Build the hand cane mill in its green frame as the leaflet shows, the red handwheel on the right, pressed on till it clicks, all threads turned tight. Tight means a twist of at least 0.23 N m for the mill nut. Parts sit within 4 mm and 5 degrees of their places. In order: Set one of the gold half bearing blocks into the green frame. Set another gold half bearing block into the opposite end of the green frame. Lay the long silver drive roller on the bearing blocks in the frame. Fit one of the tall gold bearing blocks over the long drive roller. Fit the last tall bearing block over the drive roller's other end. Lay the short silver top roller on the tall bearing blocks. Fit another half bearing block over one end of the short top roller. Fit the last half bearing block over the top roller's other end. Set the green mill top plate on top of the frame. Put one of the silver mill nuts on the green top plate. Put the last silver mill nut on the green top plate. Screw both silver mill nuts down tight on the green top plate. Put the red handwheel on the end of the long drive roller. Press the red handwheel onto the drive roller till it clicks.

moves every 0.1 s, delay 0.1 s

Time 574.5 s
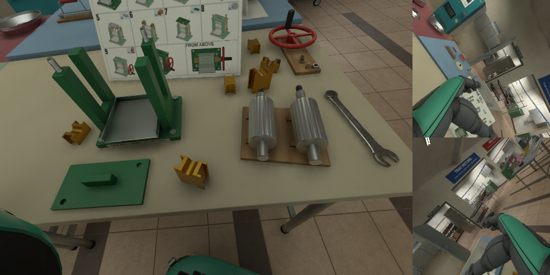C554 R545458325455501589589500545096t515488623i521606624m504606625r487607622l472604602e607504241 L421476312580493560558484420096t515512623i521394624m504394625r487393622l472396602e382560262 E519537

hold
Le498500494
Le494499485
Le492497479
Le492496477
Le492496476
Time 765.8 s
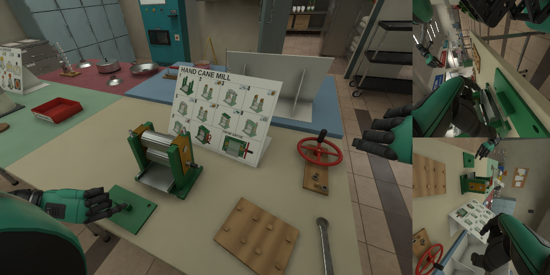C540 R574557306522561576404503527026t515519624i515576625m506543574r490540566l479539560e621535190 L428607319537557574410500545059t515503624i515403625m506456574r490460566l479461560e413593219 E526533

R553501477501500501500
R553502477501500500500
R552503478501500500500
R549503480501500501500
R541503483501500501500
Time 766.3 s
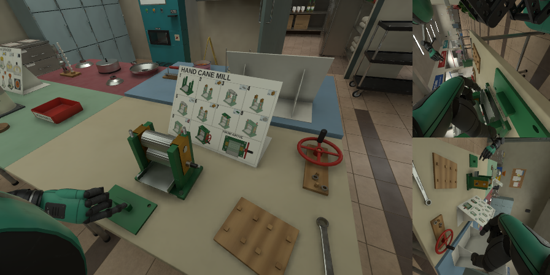C540 R599557295521560578403501525026t515519624i515576625m506543574r490540566l479539560e615536171 L428607319536557574410500545059t515503624i515403625m506456574r490460566l479461560e413593220 E526533

R531503487e496504490
R517502493501500500500
hold
R501500500
hold
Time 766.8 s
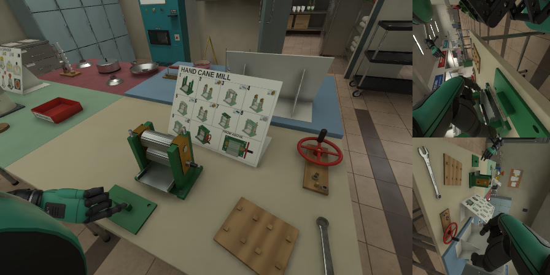C540 R612558289520558579403499525026t515519624i515576625m506543574r490540566l479539560e612536166 L428607319536557574410500545059t515503624i515403625m506456574r490460566l479461560e412593220 E526533

hold
L501509502t500498500i500503500
L501519505t500487501i500512501m500500499r500500499l500500499
L502526507500499500500t500497500i500502500m500501500
L503526507t500492501i500507501m500500499
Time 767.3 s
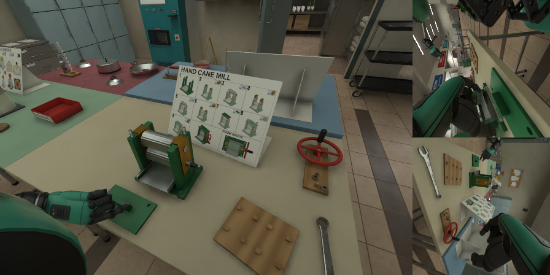C540 R613558289520558579403499525026t515519624i515576625m506543574r490540566l479539560e612536166 L428612320536557574410500545049t515497625i515410626m506456574r490460566l478461559e413594220 E526533

L503524506t500503499i500497499m500500501l501500500
L502521505t500502500r500500501e498499501
L502513503e495496499
hold
hold
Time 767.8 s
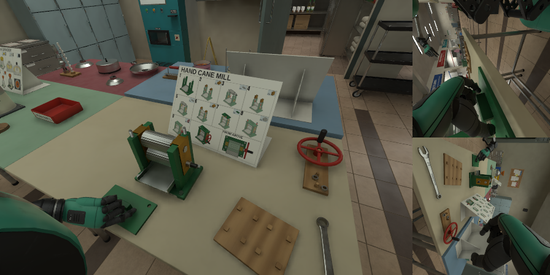C540 R613558289520558579403499525026t515519624i515576625m506543574r490540566l479539560e612536166 L430622323536557574410500544051t515498625i515408625m506457575r490460566l479461559e414595221 E526533

hold
Lt500498500i500504501
Lt500496500i500507501
Li500506500
Lt500496500
Lt500496500i500503500
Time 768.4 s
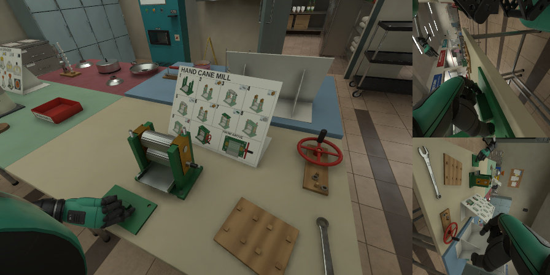C540 R613559289520558579403499525026t515519624i515576625m506543574r490540566l479539560e612536166 L430622323536557574410500544044t515494625i515415625m506457575r490460566l479461559e414594221 E526533

Li500505500
Lt500497500
Lt500497500i500499500
Lt500497500
L499500500t500497500
Lt500496500
hold
Lt500500499i500501500
Lt501480497i501521497m500500498r500500498l500500499
Lt503460490i504540490m500500497r500500497l500500497
Lt505447480i506552480m500500497
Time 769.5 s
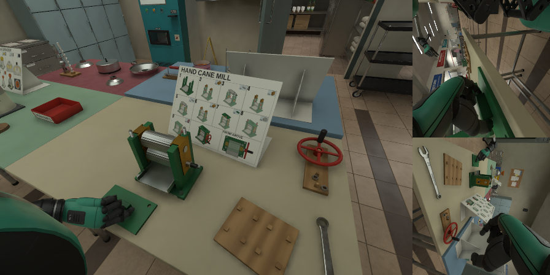C540 R613559289520558579403499525026t515519624i515576625m506543574r490540566l479539560e612536166 L429622323536557574410500544036t515488624i515417625m506457574r490460566l479461559e414594221 E526533

L500498500m500500497r500500497
L500489499t506446478i507553478m500500497r500500497l501499498
L501478499m500500497l501499498
L504463498501499500500t504450479i506556477m500500497r500500497l501499498
L508454497502498499500t501454480i507559476m500500497l500500498
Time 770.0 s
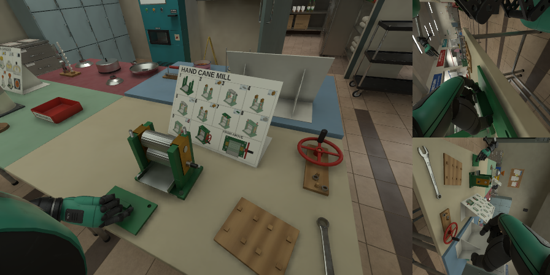C540 R613558289520559579403499525026t515519624i515576625m506543574r490540566l479539560e613536166 L429619322536558574410500544031t519481624i516413625m506456569r490460561l479460555e413594220 E526533

L511446495502496498500t499456481i508561477m500500497r500499497l500500498
L512444495502496497500
L512444496502495497500t498456481m500500497r500499498l500499498
L513446499502495497500
L513447502501495496500
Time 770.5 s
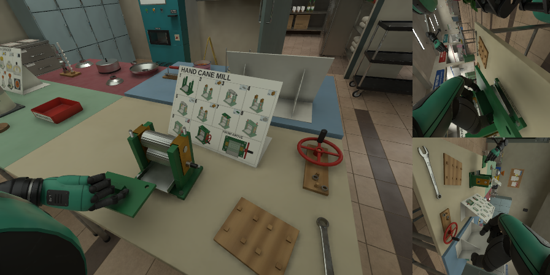C540 R613558289520558579403499525026t515519624i515576625m506543574r490540566l479539560e612536166 L434594321532555577407501538031t520480624i515412624m506456565r490459558l479460553e412592219 E526533

L514447505501496497500i507561477m500499499r500499499l500499499
L514449510502496497500
L516451515502497498500e474493532
L518457523t498456481r499499499e469489539
L521465530e468483547
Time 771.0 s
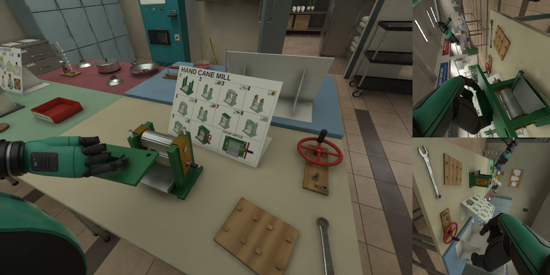C540 R613558289520558579403499525026t515519624i515576625m506543574r490540566l479539560e612536166 L441570325528553580405504531031t518480624i517412624m506455563r490458557l478458551e404591230 E526533

L523478538500502501500e471480551
L525491541499504502500e475477549
L526503541499506503500
L525511537499507503500
L522513529499506503500
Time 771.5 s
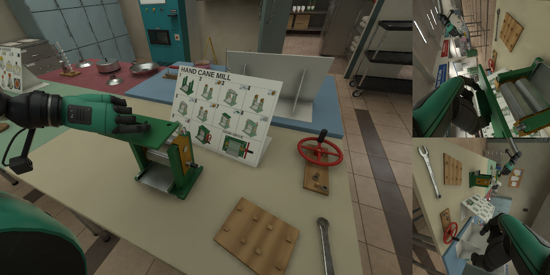C540 R613558289520559579403499525026t515519624i515576625m506543574r490540566l479539560e612536166 L453561343531555578407502536031t514479624i518411624m506455563r490458556l478458551e390580254 E526533

L516510520500504502500t504457481r500499500
L509505510501502501500
L502500503501501500500
hold
hold
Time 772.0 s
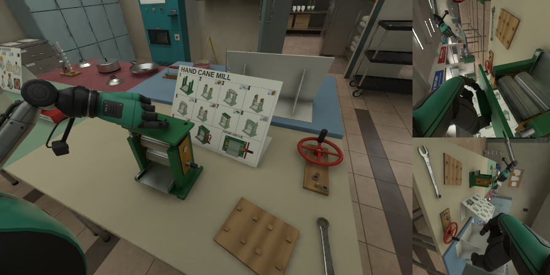C540 R613558289520559579403499525026t515519624i515576625m506543574r490540566l479539560e612536165 L460567352534557575409499542031t515479624i518411624m506455563r490457556l478458551e387574264 E526533

hold
hold
L500497498
L501496497
hold
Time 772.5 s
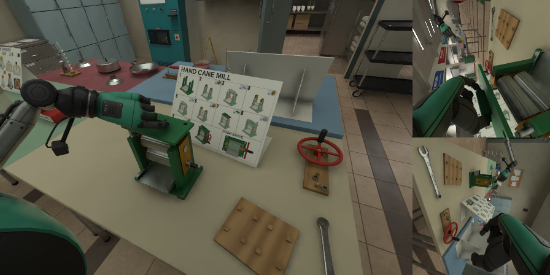C540 R613558289520559579403499525026t515519624i515576625m506543574r490540566l479539560e612536166 L460567352534557575409499542031t516479624i518411624m506455563r490457556l478458551e387574264 E526533

hold
Lt504456481
hold
hold
L498498499501499499500
